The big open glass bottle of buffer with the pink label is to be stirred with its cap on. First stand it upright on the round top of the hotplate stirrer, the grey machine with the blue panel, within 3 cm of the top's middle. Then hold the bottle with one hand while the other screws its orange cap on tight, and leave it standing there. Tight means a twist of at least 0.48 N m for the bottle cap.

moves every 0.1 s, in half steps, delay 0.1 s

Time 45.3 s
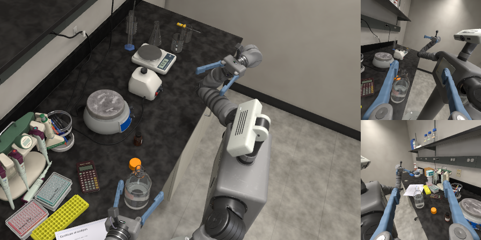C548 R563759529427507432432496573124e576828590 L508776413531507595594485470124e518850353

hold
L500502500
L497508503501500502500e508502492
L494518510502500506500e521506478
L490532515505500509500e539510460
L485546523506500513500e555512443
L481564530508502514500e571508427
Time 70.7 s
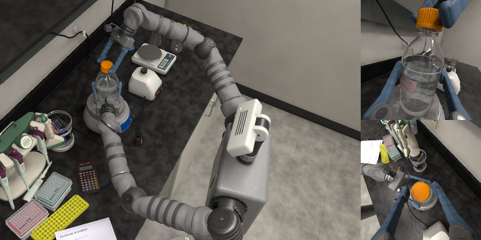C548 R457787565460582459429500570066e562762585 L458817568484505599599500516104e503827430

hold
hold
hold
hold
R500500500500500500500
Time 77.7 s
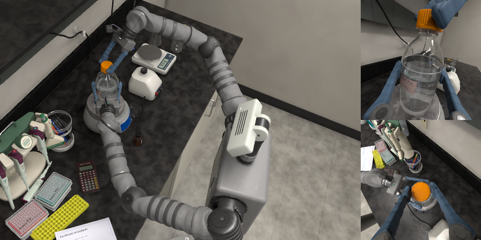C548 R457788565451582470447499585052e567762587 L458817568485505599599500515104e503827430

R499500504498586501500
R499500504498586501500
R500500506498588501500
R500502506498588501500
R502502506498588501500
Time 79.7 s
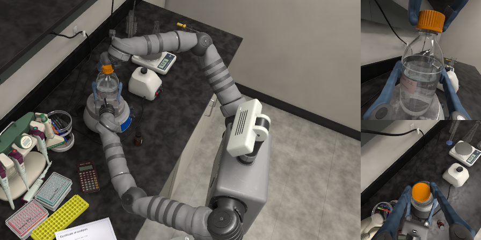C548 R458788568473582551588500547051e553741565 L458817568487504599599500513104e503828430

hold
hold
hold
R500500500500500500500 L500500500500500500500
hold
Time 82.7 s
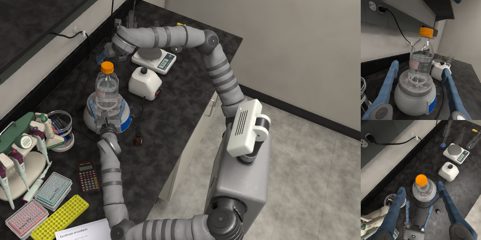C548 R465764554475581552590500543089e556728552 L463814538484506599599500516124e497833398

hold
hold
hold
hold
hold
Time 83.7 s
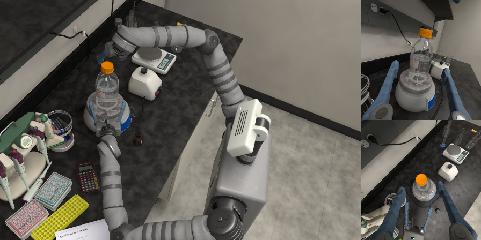C548 R465763553475581552590500543089e556727551 L463813535484506599599500516124e497833395

hold
hold
hold
hold
hold
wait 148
done
